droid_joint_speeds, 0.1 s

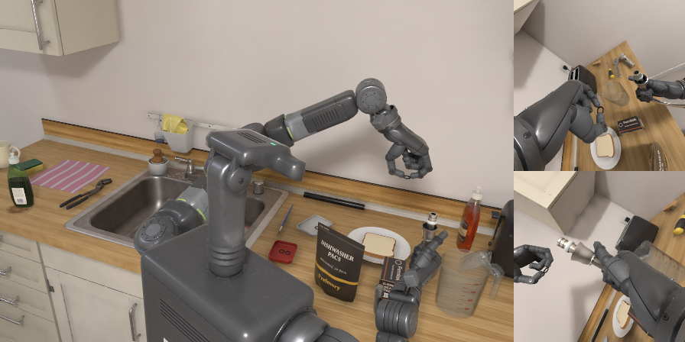R joints 12 12 -14 130 -3 -33 113, 496 -112 247, 59 76 26, 78 -63 6, 0, tips 64 96 78, 23 43 57, 5 42 52, -12 41 46, -28 39 50. L joints 114 8 -73 58 100 -80 0, 532 -55 370, 1 -2 -100, -56 83 -2, 4, tips 17 -33 106, 18 -61 108, 6 -43 71, -10 -41 63, -21 -39 57. Torso joints 315. Base. Camera -418 -475 865, 64 62 -45, 70 -71 2

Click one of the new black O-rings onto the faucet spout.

[0.30, -0.13, -0.44, -0.30, -0.48, -0.08, 0.32, 1.00, 0.000, 0.000, 0.000, 0.000, 0.000, 0.000, 0.000, 0.000, 0.000, 0.000, 0.000, 0.000, 0.000, 0.000, 0.000, -0.03, -0.04, 0.07, 0.23, 0.08, 0.03, -0.02, 0.97, 0.000, 0.000, 0.000, 0.000, 0.000, 0.000, 0.000, 0.000, 0.000, 0.000, 0.000, 0.000, 0.000, 0.000, 0.000, -0.002, 0.000, 0.000, 0.00]
